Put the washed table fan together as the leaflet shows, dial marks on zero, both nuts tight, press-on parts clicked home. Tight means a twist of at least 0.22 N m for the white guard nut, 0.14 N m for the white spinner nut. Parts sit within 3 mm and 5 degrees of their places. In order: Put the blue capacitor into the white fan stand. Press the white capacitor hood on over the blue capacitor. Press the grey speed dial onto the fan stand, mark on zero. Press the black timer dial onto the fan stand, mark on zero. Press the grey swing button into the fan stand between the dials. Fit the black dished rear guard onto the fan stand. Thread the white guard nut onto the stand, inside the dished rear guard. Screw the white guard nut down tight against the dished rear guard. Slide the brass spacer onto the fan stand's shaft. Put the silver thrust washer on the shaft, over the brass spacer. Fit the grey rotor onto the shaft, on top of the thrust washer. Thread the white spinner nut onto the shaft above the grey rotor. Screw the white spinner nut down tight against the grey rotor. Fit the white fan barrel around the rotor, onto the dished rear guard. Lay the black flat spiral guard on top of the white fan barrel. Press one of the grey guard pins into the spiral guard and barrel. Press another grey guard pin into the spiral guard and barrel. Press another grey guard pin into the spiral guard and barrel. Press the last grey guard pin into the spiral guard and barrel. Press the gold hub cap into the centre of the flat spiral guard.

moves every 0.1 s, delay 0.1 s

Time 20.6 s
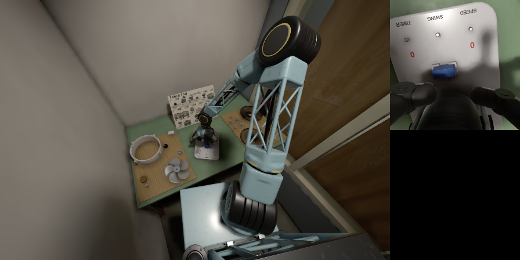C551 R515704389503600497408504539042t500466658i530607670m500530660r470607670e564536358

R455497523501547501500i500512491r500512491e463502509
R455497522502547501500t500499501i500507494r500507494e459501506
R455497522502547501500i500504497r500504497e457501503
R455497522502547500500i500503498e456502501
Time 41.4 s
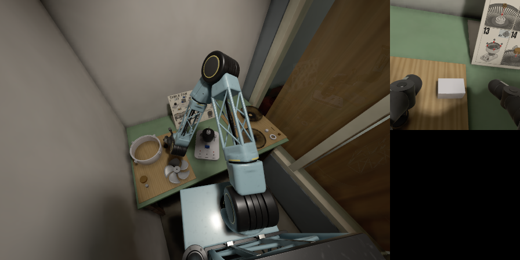C551 R457704404475557578592488538102t500437680i530624657m500562682r470622659e523564380

hold
Rt500492497
Rt500496498
R500500500499500499500t500499499m500499499r500503498
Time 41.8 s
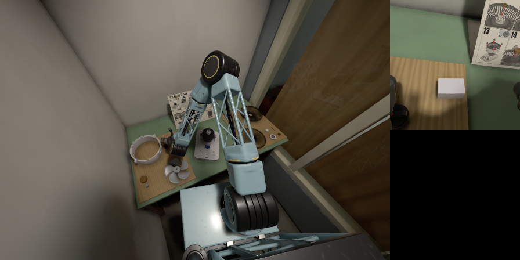C551 R457704404475557578592488538152t500410677i530624657m500590679r470622659e523564380

R499500503494500497500t500504500m500495500
R499499505488499494500t500508500m500492500
R499498507484498493500t500510500m500491500
R499498507483498493500t500511499m500490499
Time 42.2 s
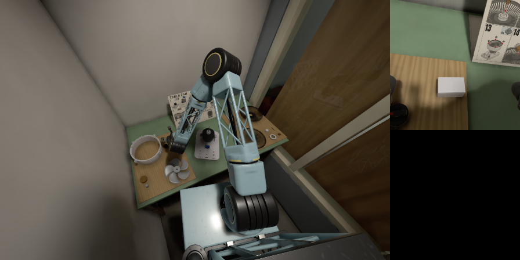C551 R457704405477564574591487539150t500412676i530625657m500585679r470624657e524559377

R498498507483499493500t500509499m500490499
R498498506483499493500t500507500m500489500
R498498506483499493500t500506500m500489500
R498498506484499493500t500506500m500489500e479477476
